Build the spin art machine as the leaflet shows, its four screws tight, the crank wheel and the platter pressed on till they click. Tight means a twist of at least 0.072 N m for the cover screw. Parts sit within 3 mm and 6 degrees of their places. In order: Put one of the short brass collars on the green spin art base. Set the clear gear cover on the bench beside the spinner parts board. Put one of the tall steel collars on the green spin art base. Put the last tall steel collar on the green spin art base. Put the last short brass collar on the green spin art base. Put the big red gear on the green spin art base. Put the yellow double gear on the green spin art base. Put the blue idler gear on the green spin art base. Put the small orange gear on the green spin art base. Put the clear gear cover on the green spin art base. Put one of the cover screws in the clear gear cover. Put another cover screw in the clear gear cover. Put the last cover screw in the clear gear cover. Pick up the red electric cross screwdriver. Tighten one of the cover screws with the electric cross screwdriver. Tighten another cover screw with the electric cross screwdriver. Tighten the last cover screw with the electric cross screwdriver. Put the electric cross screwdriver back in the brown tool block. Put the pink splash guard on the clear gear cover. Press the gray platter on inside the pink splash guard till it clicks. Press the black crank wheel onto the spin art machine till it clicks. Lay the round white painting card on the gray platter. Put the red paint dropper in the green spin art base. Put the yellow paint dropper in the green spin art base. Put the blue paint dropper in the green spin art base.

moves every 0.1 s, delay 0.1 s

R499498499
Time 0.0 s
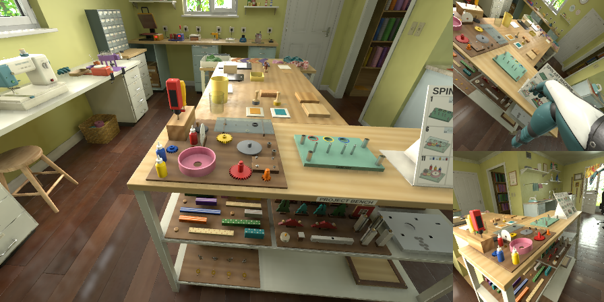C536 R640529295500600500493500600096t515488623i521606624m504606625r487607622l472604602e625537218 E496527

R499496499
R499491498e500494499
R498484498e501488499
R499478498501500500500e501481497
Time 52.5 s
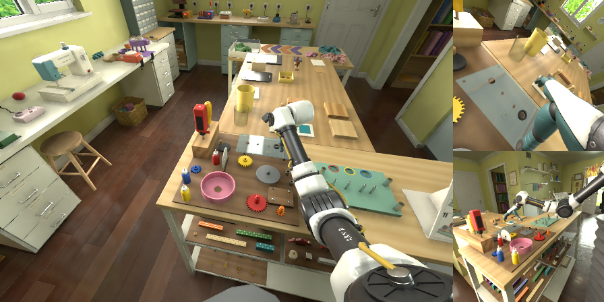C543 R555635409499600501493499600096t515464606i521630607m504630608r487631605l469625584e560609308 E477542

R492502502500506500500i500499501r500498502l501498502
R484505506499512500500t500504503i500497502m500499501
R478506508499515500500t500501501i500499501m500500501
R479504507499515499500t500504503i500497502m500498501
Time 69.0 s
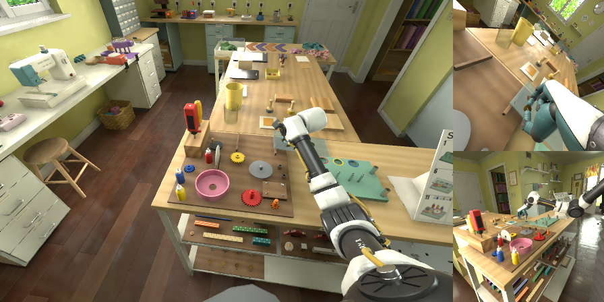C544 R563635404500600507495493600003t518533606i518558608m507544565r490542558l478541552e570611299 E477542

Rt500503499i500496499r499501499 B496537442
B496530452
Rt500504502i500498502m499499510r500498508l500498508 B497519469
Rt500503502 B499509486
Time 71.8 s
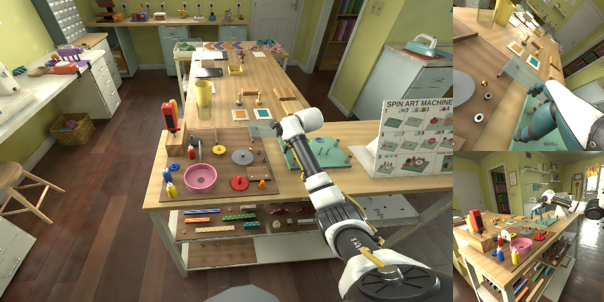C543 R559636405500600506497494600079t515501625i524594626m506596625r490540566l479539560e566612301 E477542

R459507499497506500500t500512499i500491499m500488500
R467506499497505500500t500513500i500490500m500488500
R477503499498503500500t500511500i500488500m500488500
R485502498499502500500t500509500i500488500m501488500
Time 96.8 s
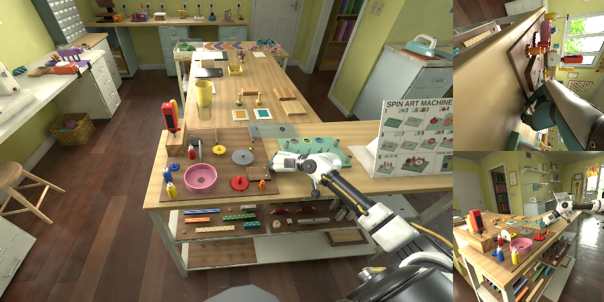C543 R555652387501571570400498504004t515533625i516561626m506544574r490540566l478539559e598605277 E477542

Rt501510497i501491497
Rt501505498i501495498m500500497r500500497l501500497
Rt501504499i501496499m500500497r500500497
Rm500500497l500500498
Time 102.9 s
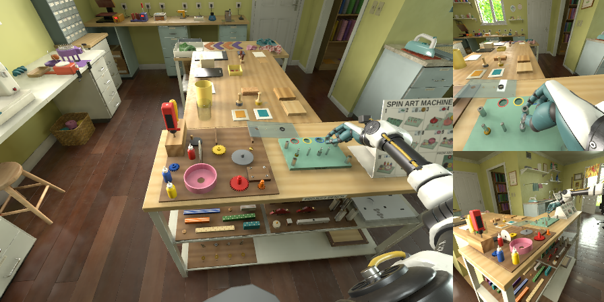C543 R608629402442576529534491594003t515534624i516560625m506545566r490542560l478540554e607582287 E477542

R508509497495507506500
R503515498
R499511498500500500500
R498503498
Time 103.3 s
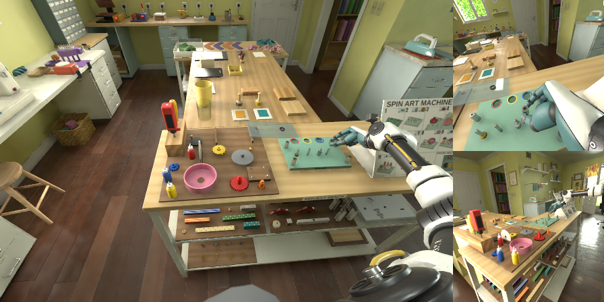C543 R612633401438572530544501590003t515534624i516560625m506545566r490542560l478540554e605584289 E477542

hold
hold
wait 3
R498497498
hold
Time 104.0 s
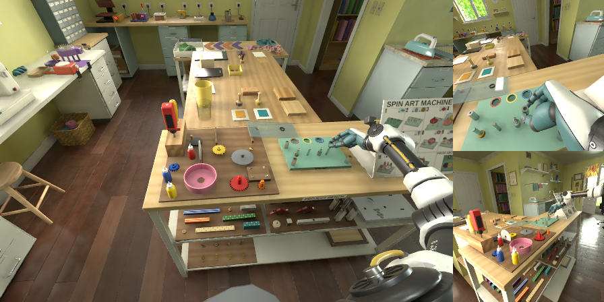C543 R612634401438572530544501590003t515534624i516560625m506545566r490542560l478540554e605585289 E477542

hold
hold
R499502497501500500500
R499507496502500500500
R499508497502500501500
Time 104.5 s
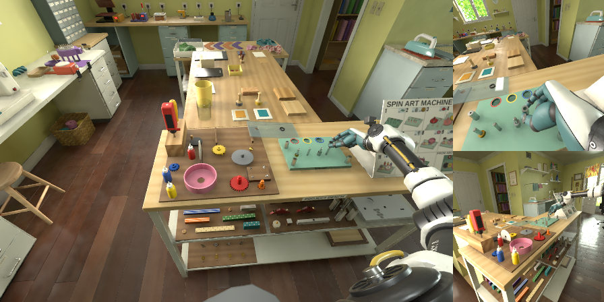C543 R612634401438572530544500590003t515534624i516560625m506545566r490542560l478540554e605585288 E477542

R498505498
R498503498
R498503498
hold
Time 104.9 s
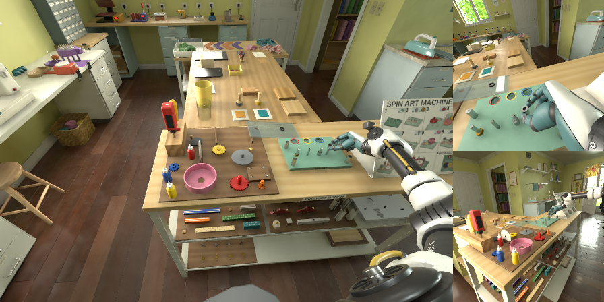C543 R612638401437571531544499590003t515534624i516560625m506545566r490542560l478540554e604587288 E477542

R498499499
hold
hold
hold
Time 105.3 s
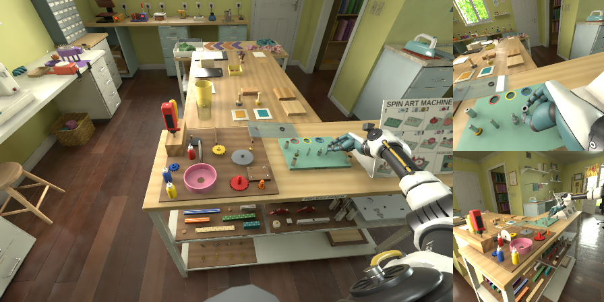C543 R612639401437571531544499590003t514534624i516560625m506545566r490542560l478540554e604588289 E477542

R498500498
R499502498
R499504498500500498500
R498503498499500496500
R497502498496500492500
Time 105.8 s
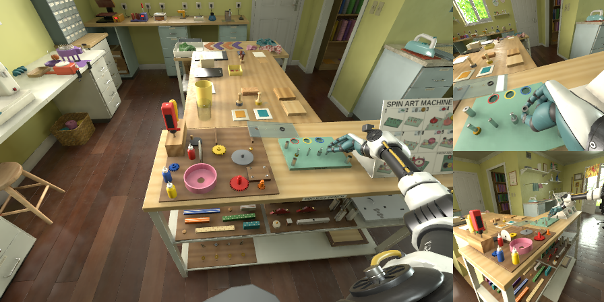C543 R612640401438572531544499590003t514534624i516560625m506545566r490542560l478540554e603588289 E477542

R497501499494501489500
R496502499494501487500
R496502499494500486500
R496502500494500486500
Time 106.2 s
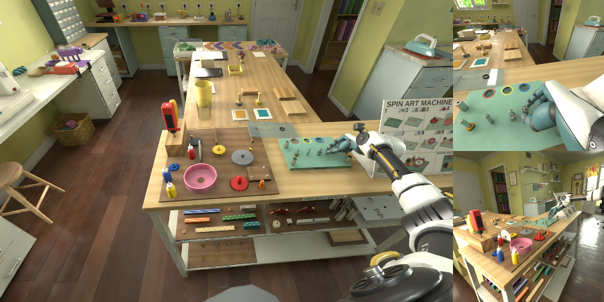C543 R612642400449582526544499590003t514534624i516560625m506545566r490542560l478540554e602591289 E477542

R496502500494500487500t500504499i501493498
R497503499496500492500t500503499i501495498r500500499
R498504499t500504499i501493498l501500499
R499505498t501503499i501495498
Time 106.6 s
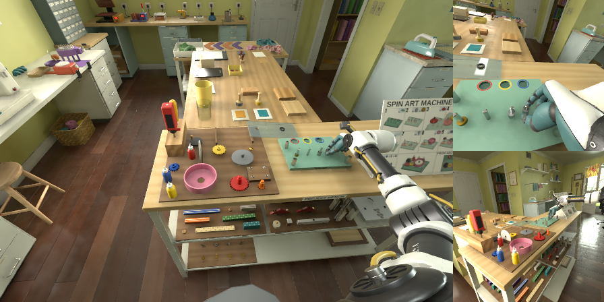C543 R612644401463591519544499590003t514534624i516559625m506545566r490542559l478540554e599594290 E477542

R499504498
R499501498l500500501
Rr500500501
hold
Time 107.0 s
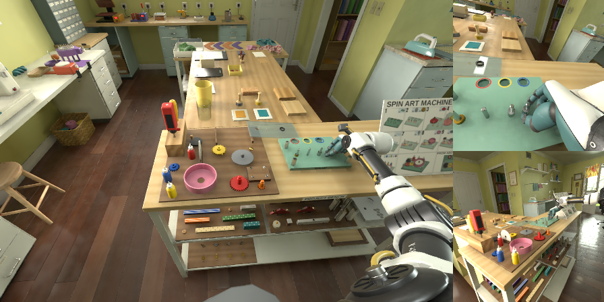C543 R612647401463591519544499590003t515533624i516559625m506545566r490542559l478540554e598595291 E477542

Rt500505499i500494498
Rt500506499i500493498m500500499r500500499l500501499
Rt500503499i500497499l500500499
Rt500499500i501500500m500500501r500500501l500499500
Rt500497500i500502500m500500501r500500501l500499501
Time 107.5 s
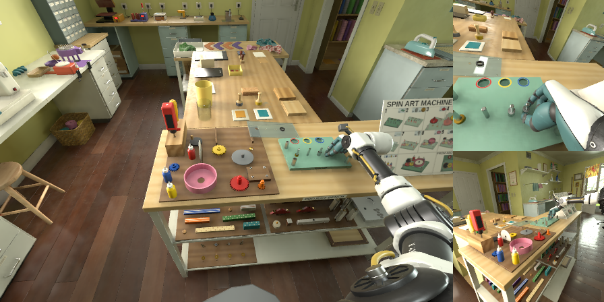C543 R612647401463591519544499590003t515534624i516560625m506545566r490542559l478541553e598595291 E477542

Rt500495500i500504500
Ri500504500
hold
Rt500496501
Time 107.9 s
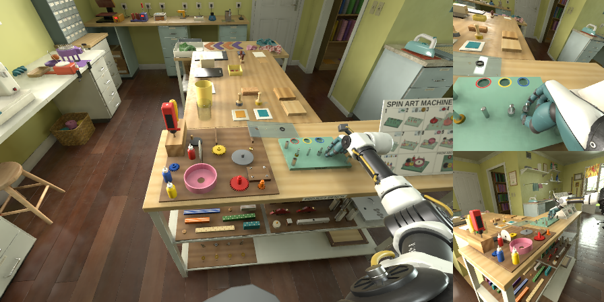C543 R612647401463591519544499590008t515531623i516564625m506545567r490542560l478540554e598595291 E477542

hold
Rt499496501
Rt499497500
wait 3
R498488499
R498477499t499498501
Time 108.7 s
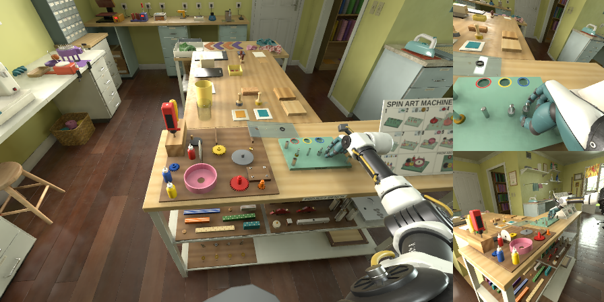C543 R612647401463591519544499590012t515528623i516565625m506545567r490542560l478540554e598595291 E477542

R499469499t499500500i499501500m500500502r500500502l501500502
R499472497t500500501i499502500r500498503l501500503
R499480498m500500502r500498503l501499504
Rt501500500m500500502r500499503
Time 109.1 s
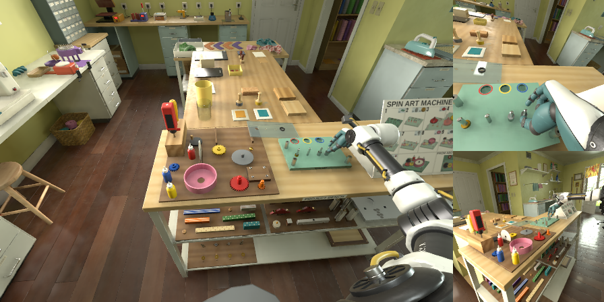C543 R612637401463591519544499590014t514527624i516566625m506545568r490541562l478540556e602590289 E477542

Rm500500502l500500502
Rm500500502r500500502
Rm500500502
Rm500500502r500500501
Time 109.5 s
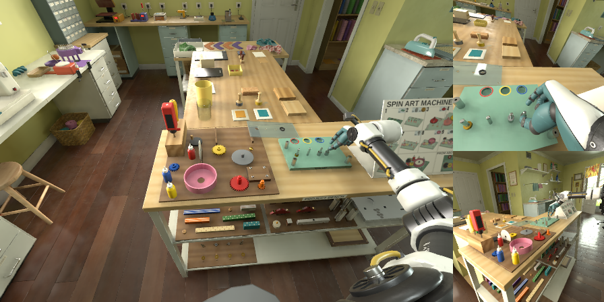C543 R612635401463591519544499590014t515527624i515567625m506544570r490540565l478539559e603589289 E477542

Rm500500502
Rt500496501i499506501m500500502
Rt500484502i499518502
Rt500472501i500529500
Rt500469498i500527498m500499501
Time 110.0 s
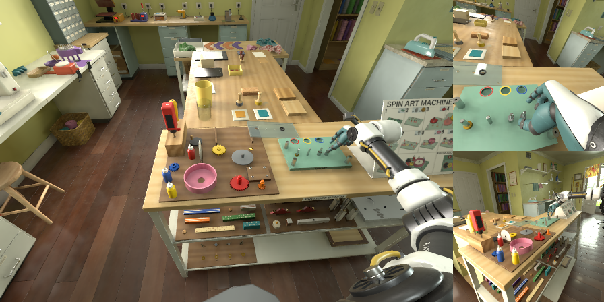C543 R612635401463591519544499590030t515517626i514580627m506544573r490540566l478539559e603589289 E477542

Rt500477497i501520497
hold
Rt500495499
hold
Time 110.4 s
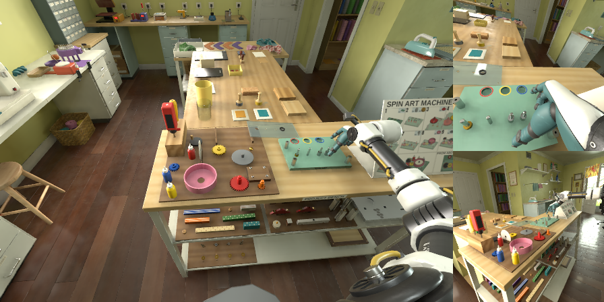C543 R612635401463591519544499590071t515488623i515605624m507543574r490540566l478539559e603589289 E477542

R496498499500499499500t500505501i500491501
R479498502501494497500t500512501i499484500
R461499505501487494500t500513501i500485497
R451500506501484493500t500511498i500486487
R449499507501483493500t500510492i501488484
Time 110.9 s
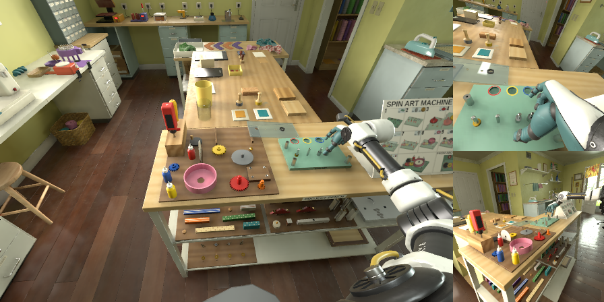C543 R604636402466592516535497593052t515499624i515589624m507543574r490540566l478539559e600592290 E477542

R449499507501483493500t501513484i501490488
R449499507502483492500t501510485i502490495
R450500506502484492500t501511490i501495499
R450500506501484493500t500508497
